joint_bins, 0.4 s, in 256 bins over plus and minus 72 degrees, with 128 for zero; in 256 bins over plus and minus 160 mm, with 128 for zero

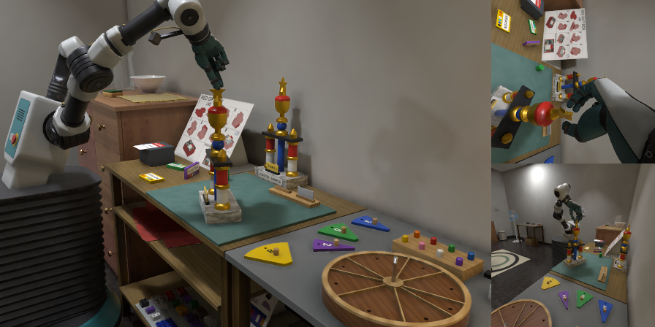R joints 32 129 48 152 -98 -85, 379 -628 1102, 33 -25 -91, 61 79 0, 24, tips 15 27 125, 23 66 125, 7 66 125, -10 40 66, -21 39 59. Torso joints 77. Base. Camera -313 -1626 1210, 60 76 -27, 78 -62 0

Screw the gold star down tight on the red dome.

130 126 129 128 126 123 64 128 128 128 128 128 128 128 128 128 128 128 128 128 128 128 128 128 128 128
